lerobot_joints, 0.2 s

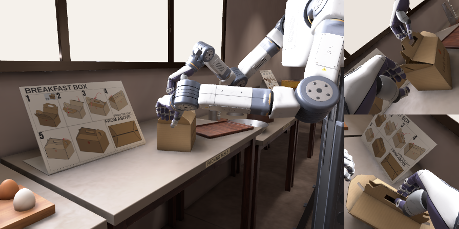R joints 41 8 -50 98 14 -87 58, 568 42 1000, 0 21 -98, 100 0 0, 4, tips 16 37 123, 21 56 125, 4 56 124, -12 55 121, -28 55 109. L joints 19 35 -14 81 100 -63 -74, 569 213 940, 22 -47 -85, -36 77 -52, 20, tips 15 -30 125, 21 -64 125, 4 -64 125, -12 -65 122, -27 -67 109. Torso joints 807. Base. Camera 457 1116 1138, 12 -97 -19, -99 -12 0
{"right_j1.pos": 41.1, "right_j2.pos": 8.2, "right_j3.pos": -50.0, "right_j4.pos": 98.1, "right_j5.pos": 13.9, "right_j6.pos": -86.9, "right_j7.pos": 58.0, "right_grip.pos": 4, "right_thumb_x.pos": 15.8, "right_thumb_y.pos": 36.6, "right_thumb_z.pos": 122.6, "right_index_x.pos": 20.8, "right_index_y.pos": 55.8, "right_index_z.pos": 124.5, "right_middle_x.pos": 3.9, "right_middle_y.pos": 55.9, "right_middle_z.pos": 124.2, "right_ring_x.pos": -12.0, "right_ring_y.pos": 54.9, "right_ring_z.pos": 121.1, "right_little_x.pos": -28.0, "right_little_y.pos": 54.9, "right_little_z.pos": 109.3, "left_j1.pos": 19.4, "left_j2.pos": 34.8, "left_j3.pos": -14.3, "left_j4.pos": 80.9, "left_j5.pos": 100.5, "left_j6.pos": -62.6, "left_j7.pos": -73.6, "left_grip.pos": 21, "left_thumb_x.pos": 15.0, "left_thumb_y.pos": -29.5, "left_thumb_z.pos": 124.6, "left_index_x.pos": 21.1, "left_index_y.pos": -64.3, "left_index_z.pos": 125.4, "left_middle_x.pos": 3.9, "left_middle_y.pos": -64.4, "left_middle_z.pos": 125.4, "left_ring_x.pos": -12.4, "left_ring_y.pos": -65.1, "left_ring_z.pos": 121.5, "left_little_x.pos": -27.3, "left_little_y.pos": -66.6, "left_little_z.pos": 109.1, "t1.pos": 807.2, "forward.pos": 0.0, "left.pos": 0.0, "turn_left.pos": 0.0}

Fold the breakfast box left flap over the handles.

{"right_j1.pos": 41.4, "right_j2.pos": 8.1, "right_j3.pos": -49.9, "right_j4.pos": 98.3, "right_j5.pos": 14.0, "right_j6.pos": -87.2, "right_j7.pos": 58.0, "right_grip.pos": 0, "right_thumb_x.pos": 15.8, "right_thumb_y.pos": 43.6, "right_thumb_z.pos": 120.6, "right_index_x.pos": 20.8, "right_index_y.pos": 50.8, "right_index_z.pos": 123.5, "right_middle_x.pos": 3.9, "right_middle_y.pos": 53.9, "right_middle_z.pos": 124.2, "right_ring_x.pos": -12.2, "right_ring_y.pos": 54.2, "right_ring_z.pos": 121.3, "right_little_x.pos": -27.9, "right_little_y.pos": 55.2, "right_little_z.pos": 109.2, "left_j1.pos": 19.2, "left_j2.pos": 35.0, "left_j3.pos": -14.2, "left_j4.pos": 81.1, "left_j5.pos": 100.5, "left_j6.pos": -62.6, "left_j7.pos": -73.7, "left_grip.pos": 21, "left_thumb_x.pos": 15.1, "left_thumb_y.pos": -29.5, "left_thumb_z.pos": 124.7, "left_index_x.pos": 20.9, "left_index_y.pos": -63.5, "left_index_z.pos": 124.9, "left_middle_x.pos": 3.8, "left_middle_y.pos": -64.3, "left_middle_z.pos": 125.4, "left_ring_x.pos": -12.3, "left_ring_y.pos": -65.4, "left_ring_z.pos": 121.9, "left_little_x.pos": -27.2, "left_little_y.pos": -67.0, "left_little_z.pos": 109.1, "t1.pos": 807.3, "forward.pos": 0.0, "left.pos": -0.1, "turn_left.pos": 0.0}
